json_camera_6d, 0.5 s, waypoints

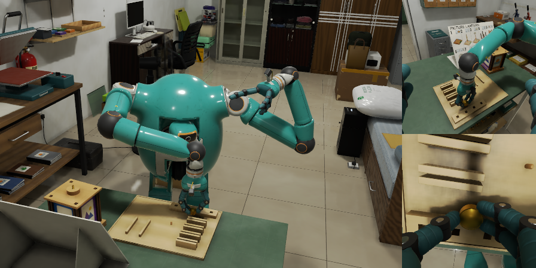R -27 274 1429, -3 91 40, -100 -6 5, 18, tips 0 -18 145, 12 17 146, -12 19 146. L 167 -113 1417, -75 48 -45, -64 -35 68, 126, tips 0 75 145, 12 -74 147, -12 -74 147. Base. Camera 873, 4 -91 -40
{"right": {"position": [-0.027, 0.274, 1.429], "rotation": [-0.073, 0.401, -0.913, -0.997, -0.060, 0.053], "gripper": 0.018, "thumb": [0.000, -0.018, 0.145], "index": [0.012, 0.017, 0.146], "middle": [-0.012, 0.019, 0.146]}, "left": {"position": [0.167, -0.113, 1.417], "rotation": [-0.170, -0.801, -0.574, -0.638, -0.354, 0.684], "gripper": 0.126, "thumb": [0.000, 0.075, 0.145], "index": [0.012, -0.074, 0.147], "middle": [-0.012, -0.074, 0.147]}, "base": [0.000, 0.000, 0.000]}

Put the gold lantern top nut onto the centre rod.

{"right": {"position": [-0.085, 0.203, 1.385], "rotation": [0.220, 0.407, -0.887, -0.975, 0.057, -0.216], "gripper": 0.003, "thumb": [0.000, -0.006, 0.141], "index": [0.012, 0.007, 0.143], "middle": [-0.012, 0.009, 0.143]}, "left": {"position": [0.167, -0.113, 1.417], "rotation": [-0.170, -0.801, -0.574, -0.638, -0.354, 0.684], "gripper": 0.126, "thumb": [0.000, 0.075, 0.145], "index": [0.012, -0.074, 0.147], "middle": [-0.012, -0.074, 0.147]}, "base": [0.000, 0.000, 0.000]}
